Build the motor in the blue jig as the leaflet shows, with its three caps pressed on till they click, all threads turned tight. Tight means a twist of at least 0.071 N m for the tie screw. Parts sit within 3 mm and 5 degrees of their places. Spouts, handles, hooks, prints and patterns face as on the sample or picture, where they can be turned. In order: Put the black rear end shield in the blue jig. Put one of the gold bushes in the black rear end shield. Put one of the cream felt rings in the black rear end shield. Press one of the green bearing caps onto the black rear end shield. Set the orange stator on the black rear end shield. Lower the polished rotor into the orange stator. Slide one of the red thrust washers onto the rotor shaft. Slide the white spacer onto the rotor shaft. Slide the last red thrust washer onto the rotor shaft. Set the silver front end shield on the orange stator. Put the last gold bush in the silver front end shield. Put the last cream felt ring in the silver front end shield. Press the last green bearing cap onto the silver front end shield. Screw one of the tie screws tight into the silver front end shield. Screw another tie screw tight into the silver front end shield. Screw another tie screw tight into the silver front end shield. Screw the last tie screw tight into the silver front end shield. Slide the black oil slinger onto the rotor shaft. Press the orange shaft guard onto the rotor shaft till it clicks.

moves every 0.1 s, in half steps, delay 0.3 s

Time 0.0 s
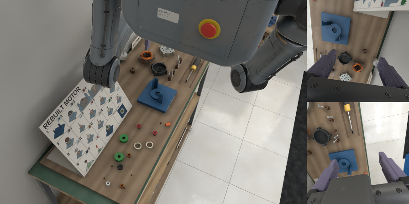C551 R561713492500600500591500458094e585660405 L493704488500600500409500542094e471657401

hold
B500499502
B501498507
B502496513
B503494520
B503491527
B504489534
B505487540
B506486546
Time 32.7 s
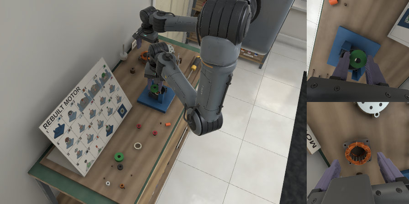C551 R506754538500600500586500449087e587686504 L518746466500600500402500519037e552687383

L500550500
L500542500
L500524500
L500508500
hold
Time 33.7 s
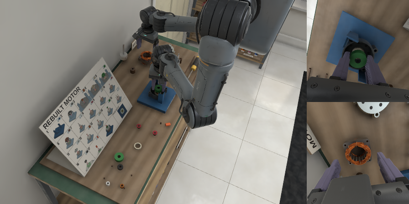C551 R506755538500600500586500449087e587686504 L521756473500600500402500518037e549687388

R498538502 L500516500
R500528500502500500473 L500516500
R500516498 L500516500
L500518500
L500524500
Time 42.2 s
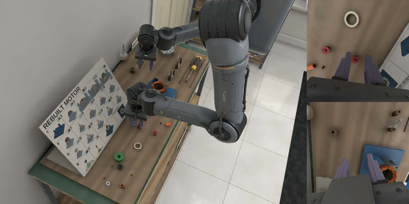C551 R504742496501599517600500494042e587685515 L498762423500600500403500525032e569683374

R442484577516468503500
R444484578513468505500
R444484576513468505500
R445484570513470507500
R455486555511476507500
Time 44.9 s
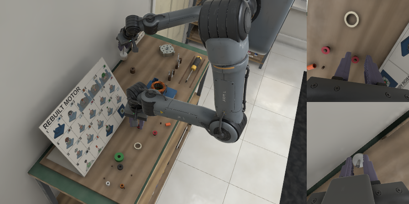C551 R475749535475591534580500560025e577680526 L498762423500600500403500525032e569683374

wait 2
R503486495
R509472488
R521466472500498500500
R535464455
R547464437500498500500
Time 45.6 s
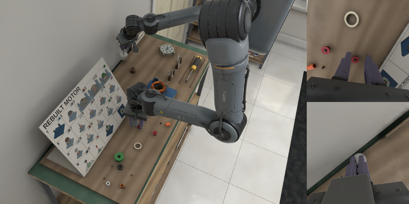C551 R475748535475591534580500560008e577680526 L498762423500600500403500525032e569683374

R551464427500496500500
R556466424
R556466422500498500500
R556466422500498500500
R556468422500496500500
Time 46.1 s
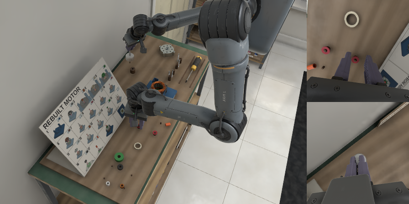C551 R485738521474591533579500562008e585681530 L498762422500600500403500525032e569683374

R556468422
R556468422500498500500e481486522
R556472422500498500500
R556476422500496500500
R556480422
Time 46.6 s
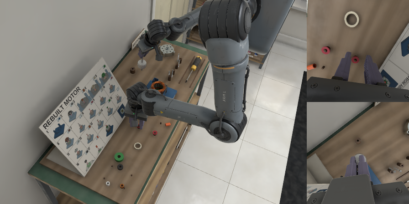C551 R501729500473591532577500564008e586677538 L498762423500600500403500525032e569683374

R551484427500498500500
R539490443500498500500
R527494461
R512496482
hold
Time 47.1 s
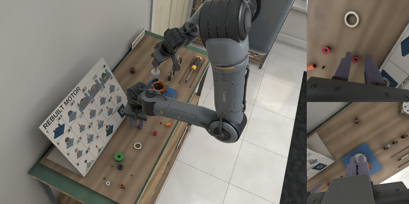C551 R517724479472591532575500566008e578675539 L498762423500600500403500525032e569683374

R498498500
hold
R500502500
R500516500
R500534500
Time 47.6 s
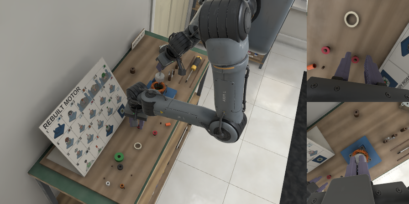C551 R520723474472591531575500566008e575675537 L498762423500600500403500525032e569683374

R498542500
R498542500
R500534498
R500526498
R500524500
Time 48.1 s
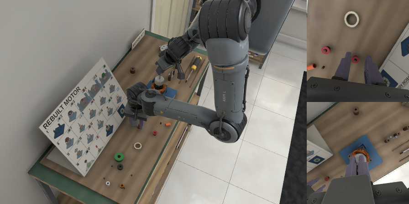C551 R520729474472591532575500566008e576676536 L498762423500600500403500525032e569683374

R500528500
R500528500
R500524500
R500518498
R500512498
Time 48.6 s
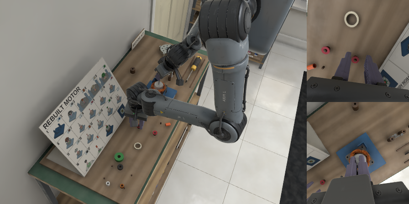C551 R520738474472591532575500566008e578677535 L498762423500600500403500525032e569683374

R500506500
hold
hold
R500504500500500500513
hold
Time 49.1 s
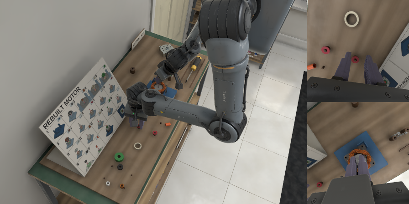C551 R520743473472591532575500566008e578678533 L498762423500600500403500525032e569683374

hold
hold
hold
hold
R500490500 L503500505
R500472500 L507500514
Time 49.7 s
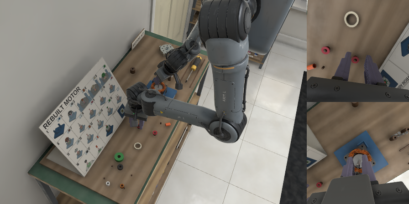C551 R520743473472591532575500566021e578678533 L498762422500600500403500525032e569683374

R500456502 L508500520
R500448502 L508500520
R501452506500500500540 L507500516
R502468519498502498540
R506486536497506495540
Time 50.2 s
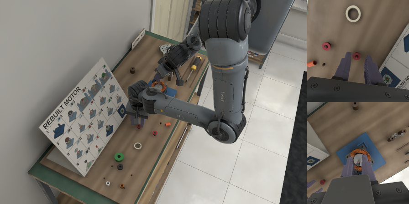C551 R520736474472591531575500566021e578677535 L499762426500600500403500525032e569683373

R511500552495508495540
R513514569491508494540
R515526581489510493540
R517532588489512493533
R515534589492512492500
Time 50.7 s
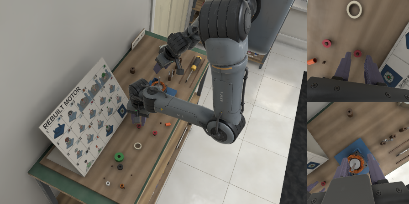C551 R521731481476592530577500564043e583676540 L500762427500600500403500525032e568683373

R514534591492512492500
R514534591489514493500
R516534594489514493500
R514534593489512493500
R514534593489512495500
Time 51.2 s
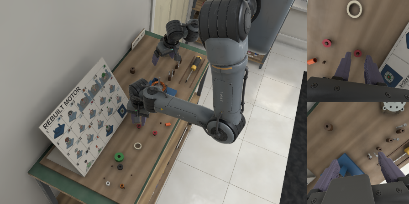C551 R525739505486596522583500555091e611680535 L500762427500600500403500525032e568683373

R514534591489514495500
R514534591489514493500
R512534591489512493500
R513532589489512495500
R512530583489512495500
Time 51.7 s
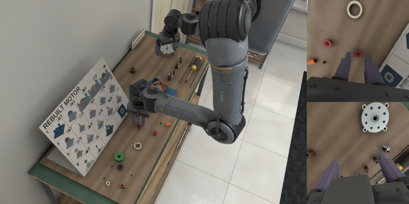C551 R530748531494599512590500544091e622685507 L500762427500600500403500525032e568683373

R509526568491510496500
R505518550492508498500
R504510530496504499500
R500504510
hold
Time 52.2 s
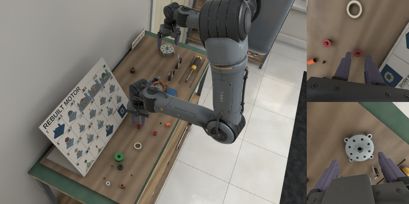C551 R535757555500600501594500533091e606687499 L500762427500600500403500525032e568683373

hold
hold
L500506500500504500500
R500500500 L500512500500508500500
L500520500500508502500
L500526500500508502500
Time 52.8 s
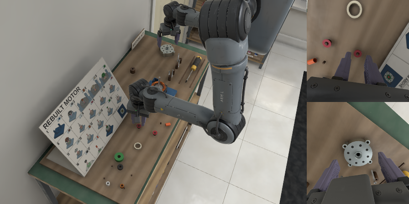C551 R535758558500600500595500532091e603687500 L500762427500600500403500525032e568683373

L500528500500506500500
L502524500
hold
R500500500 L500504498
L498500500500500500483
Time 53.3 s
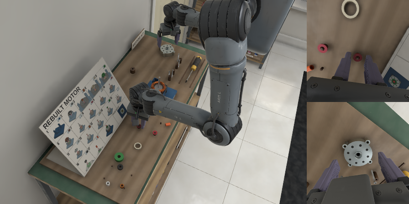C551 R535758558500600500595500532091e603687500 L500767427500600500405500531032e565683372

hold
hold
hold
hold
hold
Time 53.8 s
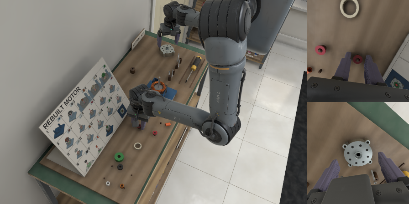C551 R535758558500600500595500532091e603687500 L500770427500600500405500532031e564684372

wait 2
L503480503
L506460510500504500500
L514450528500512500500
L522444548500520500500
L527438563500528500500
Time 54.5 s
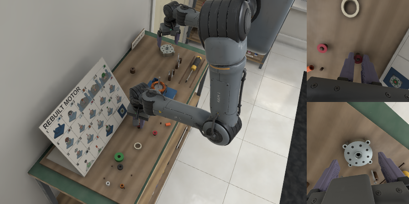C551 R535758558500600500595500532091e603687500 L500767428500600500405500532019e565683372

L531434573500532500500
L536432578500532498500
L536432578500532498500
L536434578500534500500
L536436578500534500500
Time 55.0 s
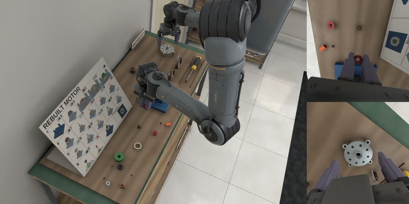C551 R535758558500600500595500532091e603687500 L507750443499600500415499553019e563684372

L535442580500534500500e480508551
L536450578500534500500e481506555
L529466562500528498500e487504548
L521480544500518498500e494502536
L511492523500510500500
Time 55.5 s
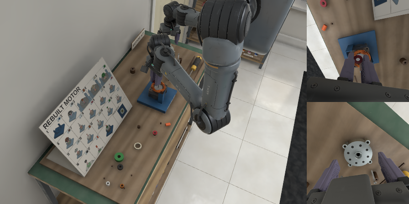C551 R535758558500600500595500532091e603687500 L517733465499600500437500578019e559686383

L503498507
hold
hold
L500512498
L501522496
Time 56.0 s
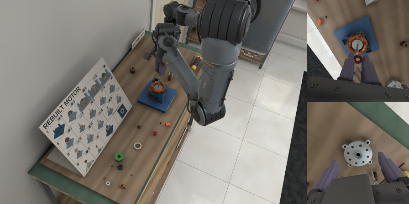C551 R535758558500600500595500532091e603687500 L521729473500600500447500585019e556687391

L501528496
L500528500
L500526500
L500524500
L500532500
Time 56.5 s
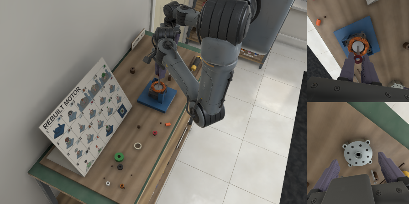C551 R535758558500600500595500532091e603687500 L521734472500600500447500585019e556687390

L500540500
L500544500
L500544500
L500534500
L500522500
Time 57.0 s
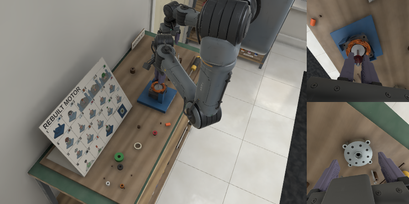C551 R535758558500600500595500532091e603687500 L521743472500600500447500585019e553687388

L500512500
L500504500
hold
hold
L500500500500500500510
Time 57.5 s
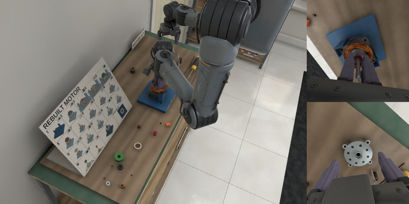C551 R535758558500600500595500532091e603687500 L521750472500600500447500585019e550687387

L500500500500500500505
hold
hold
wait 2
L500488500
L500470500
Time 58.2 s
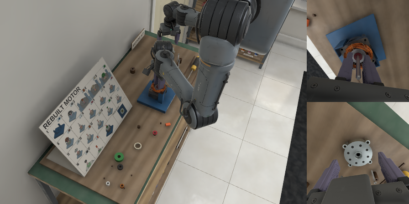C551 R535758558500600500595500532091e603687500 L521750472500600500447500585024e550687387

L500450500
L500432500
L499432496
L493446486
L485468466
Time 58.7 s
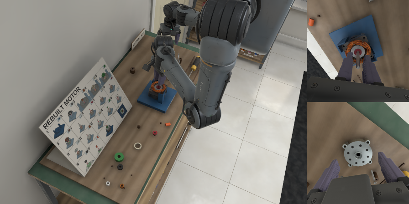C551 R535758558500600500595500532091e603687500 L521741472500600500447500585024e552687388

L475486445
L469502427
L464514414
L461522409
L461528409
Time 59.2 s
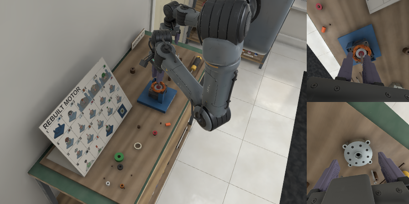C551 R535758558500600500595500532091e603687500 L517731463500600500447500585024e559686386

L460530411
L460528411
L461528409
L463528410
L463528410
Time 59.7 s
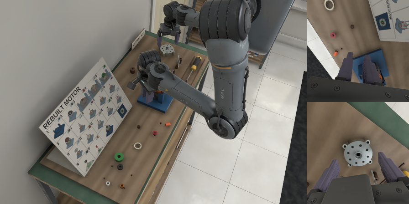C551 R535758558500600500595500532091e603687500 L506738438500600500447500585024e570683378

L460528411
L459528411
L459528411
L460528411
L461528409
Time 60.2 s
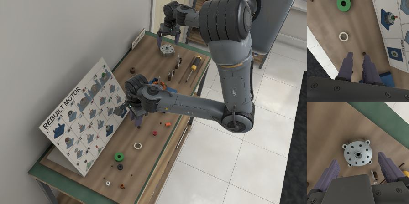C551 R535758558500600500595500532091e603687500 L496746413500600500447500585024e579681382

L459528409
L461528409
L461528409
L461528409
L460526411
